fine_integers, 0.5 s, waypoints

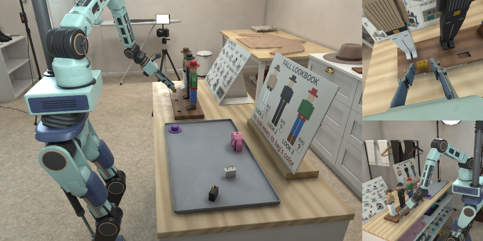R 419 436 64, 70 -1 -72, -1 -100 0, 48. Base. Camera 319 -1039 586, 9 89 -45, 99 -11 -2
41942,43610,6427,29043,-168,11822,4794,0,0,0

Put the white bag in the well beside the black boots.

43458,34644,23533,28813,-2521,10525,5097,4,-5,3
